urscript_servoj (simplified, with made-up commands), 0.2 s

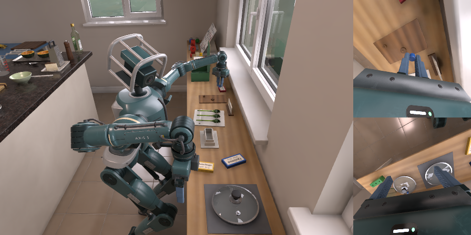R joints 8 127 3 94 128 -98 5, 339 -466 277, 0 0 -100, 0 100 0, 110. L joints 99 82 -82 72 86 -106 -129, 393 605 127, -1 1 -100, 87 -49 -1, 16. Torso joints 246. Base. Camera 445 -974 859, -20 82 -54, 98 21 -4
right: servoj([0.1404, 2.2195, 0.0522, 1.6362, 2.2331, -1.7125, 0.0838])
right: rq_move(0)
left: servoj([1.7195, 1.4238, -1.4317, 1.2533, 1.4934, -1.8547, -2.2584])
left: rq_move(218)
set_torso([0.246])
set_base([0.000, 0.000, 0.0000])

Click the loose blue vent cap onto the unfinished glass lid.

left: servoj([1.7083, 1.4259, -1.4235, 1.3125, 1.5158, -1.8570, -2.1960])
left: rq_move(239)
